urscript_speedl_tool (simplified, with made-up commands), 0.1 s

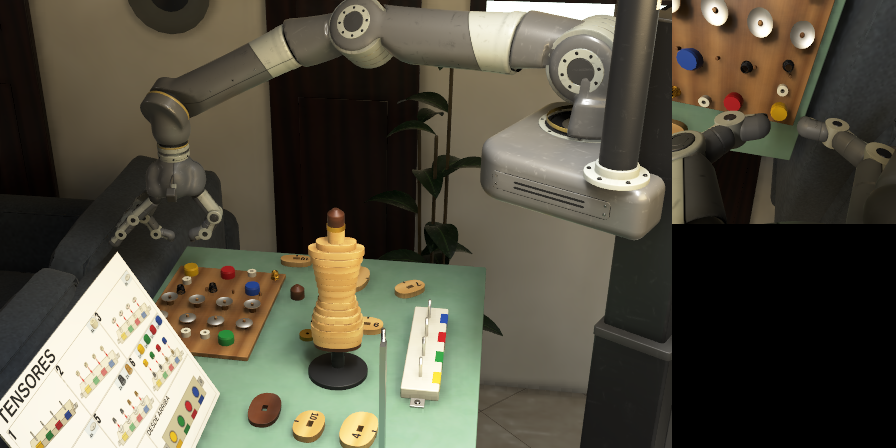R -315 870 1657, 0 100 0, -100 0 -1, 25, tips 0 -25 158, 30 124 157, 0 23 160, -30 124 157. Base. Camera 981, -1 45 89, 100 1 0

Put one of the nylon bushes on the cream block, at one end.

speedl(in_tool([-0.002, 0.002, 0.091, 0.00, 0.00, 0.00]), a=5)
rq_move(213)
set_thumb([0.000, 0.000, 0.000])
set_index([0.000, 0.000, 0.000])
set_middle([0.000, 0.000, 0.000])
set_ring([0.000, 0.000, 0.000])
set_base([0.000, 0.000, 0.00])
